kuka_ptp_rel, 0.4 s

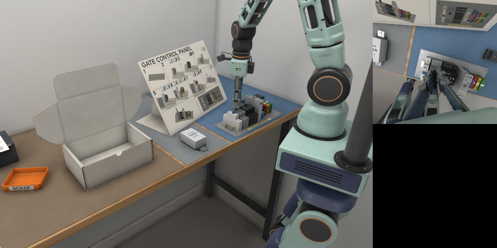R joints -4 17 -31 129 14 37 129, 359 -146 101, 0 0 -100, 25 -97 0, 11. Torso joints 430. Base. Camera -66 886 617, 47 -73 -49, -84 -54 0

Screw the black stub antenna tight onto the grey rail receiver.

PTP_REL {A1 -1.26, A2 0.29, A3 -1.39, A4 -0.06, A5 0.67, A6 0.16, A7 6.34}
GRIP(7.8)
